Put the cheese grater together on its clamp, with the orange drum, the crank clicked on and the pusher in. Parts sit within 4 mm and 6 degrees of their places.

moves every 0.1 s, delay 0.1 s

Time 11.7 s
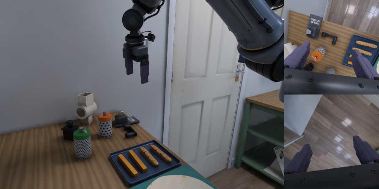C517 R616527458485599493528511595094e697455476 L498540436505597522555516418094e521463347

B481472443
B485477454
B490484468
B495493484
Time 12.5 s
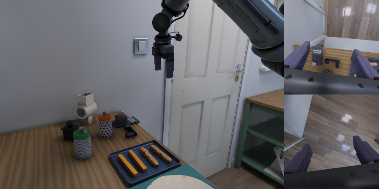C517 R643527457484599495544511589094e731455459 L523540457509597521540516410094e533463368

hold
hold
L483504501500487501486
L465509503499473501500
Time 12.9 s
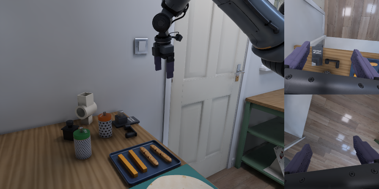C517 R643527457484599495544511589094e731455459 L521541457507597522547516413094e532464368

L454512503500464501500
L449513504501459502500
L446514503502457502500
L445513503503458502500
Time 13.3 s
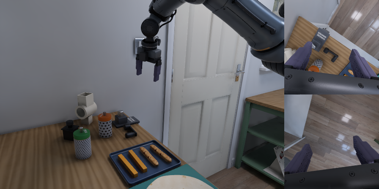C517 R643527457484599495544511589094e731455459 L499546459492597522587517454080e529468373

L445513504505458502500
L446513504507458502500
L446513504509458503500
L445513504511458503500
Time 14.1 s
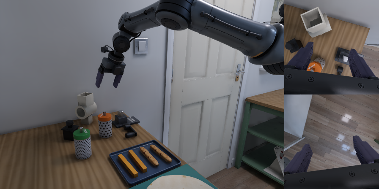C517 R643527457484599495544511589094e731455459 L455557462462590521573515567080e521482385

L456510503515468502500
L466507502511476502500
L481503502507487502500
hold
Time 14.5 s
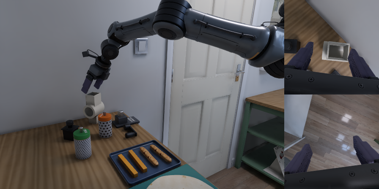C517 R643527457484599495544511589094e731455459 L437561463451585519537500593080e520489395

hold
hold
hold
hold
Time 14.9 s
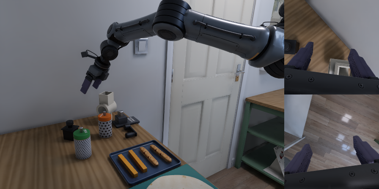C517 R643527457484599495544511589094e731455459 L437561463451585520537500593080e520489394

L514500504498500496500
L528499508497499493500
L538498511496499491500
L542499511496499489500
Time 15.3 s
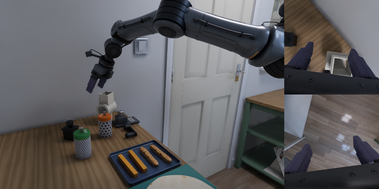C517 R643527457484599495544511589094e731455459 L445561465456588517536500593080e521487396

L536499510496499490500
L526499507497499493500
L514499503
L505500500
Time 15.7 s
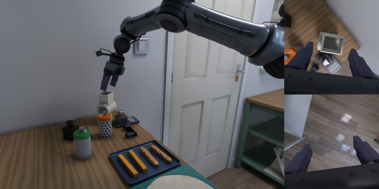C517 R643527457484599495544511589094e731455459 L459560469467594512534500594080e523483400

L501500500500500499500
hold
hold
L495514501
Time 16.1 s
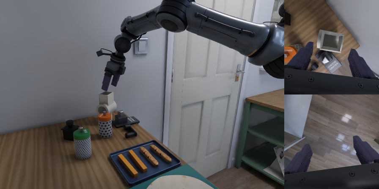C517 R643527457484599495544511589094e731455459 L460560469468594512534500594080e523483400

L490527503
L489531503
L490527504
L492521503
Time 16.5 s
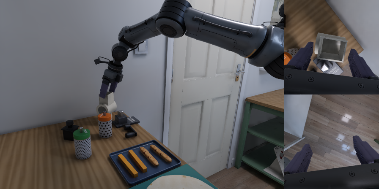C517 R643527457484599495544511589094e731455459 L455572470468594511534500594080e523488406

L495514502500500500460
L497508501500500500460
L498503501500500501460
L500501501500500500460
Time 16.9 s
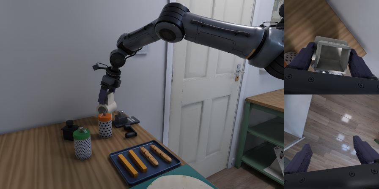C517 R643527457484599495544511589094e731455459 L454576471468594511534500594068e523490408

L501500500500500500460
L501500500501500500490
L500500500501500500490
L500500500500500500490
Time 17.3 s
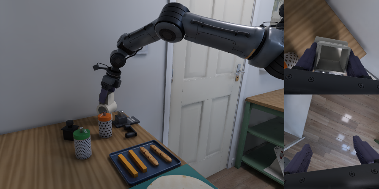C517 R643527457484599495544511589094e731455459 L454576471468594512534500594062e523490408

hold
hold
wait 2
L500484500
L500466500500502500500
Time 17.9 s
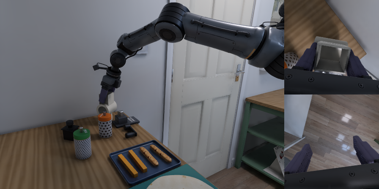C517 R643527457484599495544511589094e731455459 L454576471468594511534501594062e523489407

L502454500498508499500e505482497
L505454498496516497500e506482499
L509466497494526496500
L511478496493534495500
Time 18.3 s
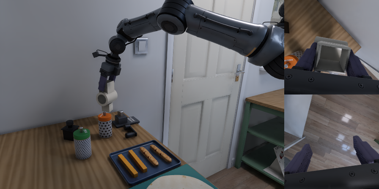C517 R643527457484599495544511589094e731455459 L456557470473595513551502586062e525481406

L512486495493537495500
L512489496494537496500
L512492496496537496500
L513493495498538495500
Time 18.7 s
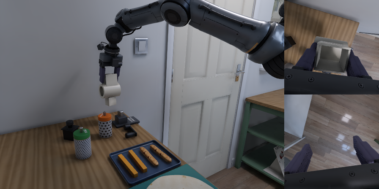C517 R643527457484599495544511589094e731455459 L460552469485598515585505552062e528477407

L513494495499538495500
L512495495500538496500
L512497495501537496500
L512498495503537496500
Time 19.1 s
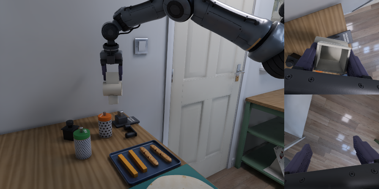C517 R643527457484599495544511589094e731455459 L466549466504599517599498489062e530473408

L512500495505537497500
L512501496506537497500
L513504496507537496500
L512506496508535496500
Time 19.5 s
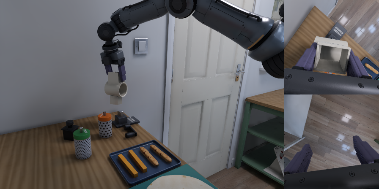C517 R643527457484599495544511589094e731455459 L472550464519597518578496437062e530472406

L509510496507526497500
L505512497505517499500
L503508499
L501502500501502500500
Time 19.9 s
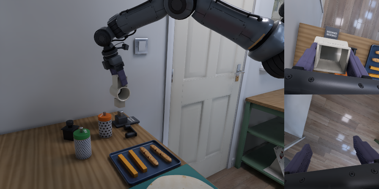C517 R643527457484599495544511589094e731455459 L475554463528594518552501415062e529473405

hold
L499500500
L499501500
L499506500
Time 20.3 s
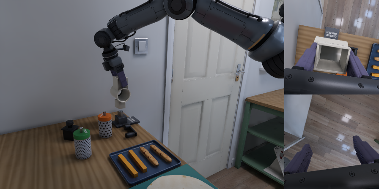C517 R643527457484599495544511589094e731455459 L476554463529594518550501414062e529474405

L499511500499499499500
L500512500
L500511500500500500500
L500512500
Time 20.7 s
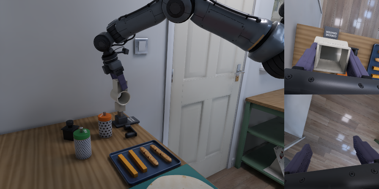C517 R643527457484599495544511589094e731455459 L475559463530594518551500414062e527476405

L500515500
L500513500
L499509500
L499504500
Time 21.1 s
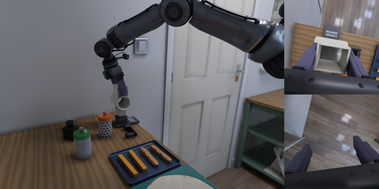C517 R643527457484599495544511589094e731455459 L476564463529594518551500414062e526478405

L500501500
hold
hold
L500501500500500500518
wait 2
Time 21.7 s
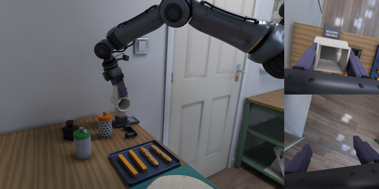C517 R643527457484599495544511589094e731455459 L475565463529594518551500414062e526479405

hold
hold
hold
L499491499e500500500
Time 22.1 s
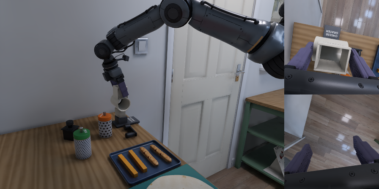C517 R643527457484599495544511589094e731455459 L475566463529594518551500414080e526479405

L497476498
L495465496500495501500
L493461491499487503500
L494471486498479505494
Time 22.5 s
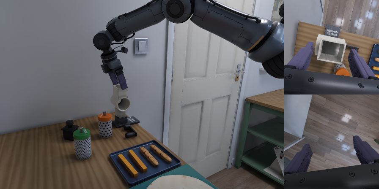C517 R643527457484599495544511589094e731455459 L474554461527594520556501417080e528476404

L495488484498471508500
L497502482498466508500
L497507481500464508500
L496509482503465507500
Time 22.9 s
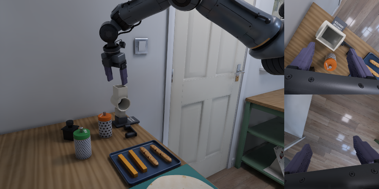C517 R643527457484599495544511589094e731455459 L472550454506597525586507450074e528468389

L496510483505465507500
L497511483507465507500
L497511483509466507500
L496513483511466506500
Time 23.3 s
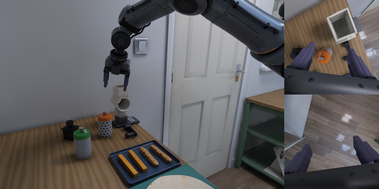C517 R643527457484599495544511589094e731455459 L470556445478593531597521509074e527475363

L496514482513466506500
L496515482515467506500
L497517482517468505500
L497518482519470505500
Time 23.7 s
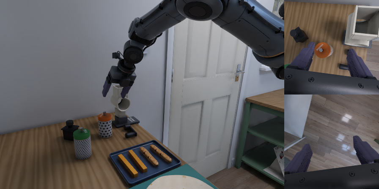C517 R643527457484599495544511589094e731455459 L469562437454583533578520559074e529479351

L497521482521471505500
L497520483520474505500
L498516486516479504500
L498510491510487503500
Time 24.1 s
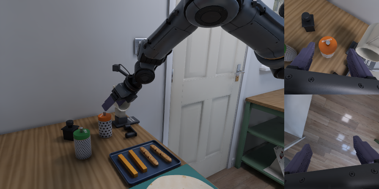C517 R643527457484599495544511589094e731455459 L468571430436569533548503588074e530482345

L499505496505495501500
hold
hold
hold
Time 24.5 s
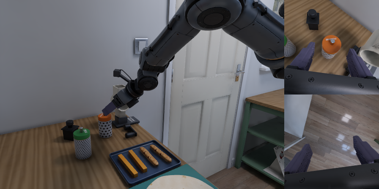C517 R643527457484599495544511589094e731455459 L467572429434567533544499590074e531483344

hold
L491508505499500500500
L483516509
L482518510
L484517508500500501500
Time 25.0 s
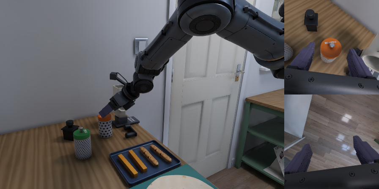C517 R643527457484599495544511589094e731455459 L462577432434567533544500590074e527487349

L487513506
L491509504500500500460
L495505502500500500460
L498502501500500500460
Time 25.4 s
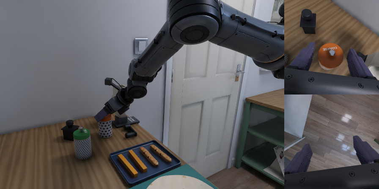C517 R643527457484599495544511589094e731455459 L458582434434567533544500590074e524490352

hold
L500500500500500500460
L500500500500500500490
L500500500500500500490
L500500500500500500490
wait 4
L504486496502499499500
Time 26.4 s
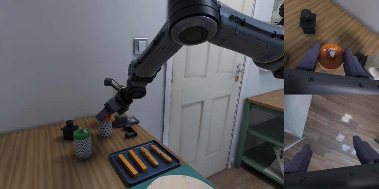C517 R643527457484599495544511589094e731455459 L457582434433567533544500590054e524490353

L510474492505496497500
L519476487513488493500e515490475
L528487484521481488500
L529495486526477485500
